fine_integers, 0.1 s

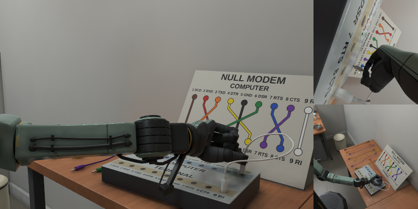R 171 -718 92, -16 -95 -27, 98 -17 3, 0, tips 22 46 129, 25 64 131, 8 52 89, -14 48 80. Base. Camera -465 -399 326, 97 -17 -17, -17 -99 0
17092,-71804,9222,15629,12787,-11484,0,2230,4645,12865,2529,6379,13120,771,5239,8926,-1354,4837,7977,0,0,0

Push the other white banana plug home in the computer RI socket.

17088,-71808,9161,15630,12788,-11484,0,2233,5031,12872,2594,5998,12998,778,5251,8980,-1363,4837,8012,-4,0,-3
